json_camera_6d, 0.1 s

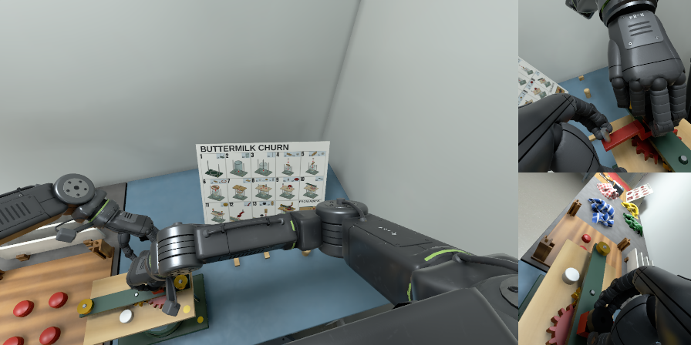R -224 243 529, 1 62 78, -100 -3 3, 22, tips 10 23 104, 20 57 105, 5 58 104, -8 33 53, -18 33 48. L -263 190 568, 11 90 41, -97 19 -15, 40, tips 12 -13 104, 20 -65 106, 6 -66 105, -8 -33 55, -18 -33 50. Base. Camera 810, 0 -62 -79
{"right": {"position": [-0.224, 0.243, 0.529], "rotation": [-0.037, 0.782, -0.622, -0.999, -0.025, 0.029], "gripper": 0.022, "thumb": [0.010, 0.023, 0.104], "index": [0.020, 0.057, 0.105], "middle": [0.005, 0.058, 0.104], "ring": [-0.008, 0.033, 0.053], "little": [-0.018, 0.033, 0.048]}, "left": {"position": [-0.263, 0.190, 0.568], "rotation": [0.213, 0.386, -0.898, -0.971, 0.187, -0.151], "gripper": 0.040, "thumb": [0.012, -0.013, 0.104], "index": [0.020, -0.065, 0.106], "middle": [0.006, -0.066, 0.105], "ring": [-0.008, -0.033, 0.055], "little": [-0.018, -0.033, 0.050]}, "base": [0.000, 0.000, 0.000]}

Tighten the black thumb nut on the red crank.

{"right": {"position": [-0.226, 0.242, 0.527], "rotation": [-0.339, 0.740, -0.581, -0.941, -0.271, 0.204], "gripper": 0.008, "thumb": [0.012, 0.024, 0.104], "index": [0.021, 0.055, 0.105], "middle": [0.005, 0.057, 0.104], "ring": [-0.008, 0.033, 0.055], "little": [-0.018, 0.033, 0.048]}, "left": {"position": [-0.264, 0.191, 0.568], "rotation": [0.214, 0.386, -0.898, -0.971, 0.187, -0.151], "gripper": 0.040, "thumb": [0.013, -0.013, 0.104], "index": [0.020, -0.065, 0.105], "middle": [0.006, -0.065, 0.105], "ring": [-0.008, -0.033, 0.055], "little": [-0.018, -0.033, 0.049]}, "base": [0.000, 0.000, 0.000]}
